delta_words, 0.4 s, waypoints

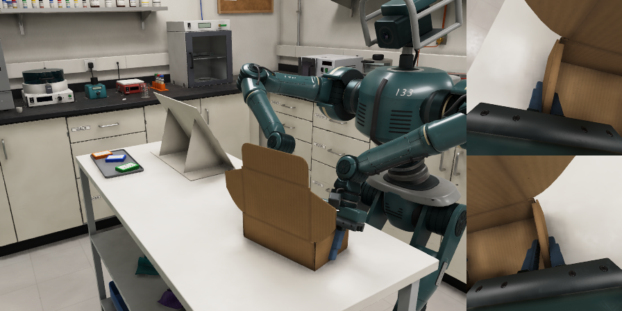R 66 519 999, -27 92 -30, -70 3 72, 19. L 215 537 843, -29 92 -28, -70 0 72, 9. Base. Camera 555, -1 32 95, 100 3 0

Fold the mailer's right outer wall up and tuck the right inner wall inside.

R left 4 down 5 away 3 tipaway 2 tipleft 1 close 11 L right 1 down 3 near 1 tipaway 0 close 7 B500501500
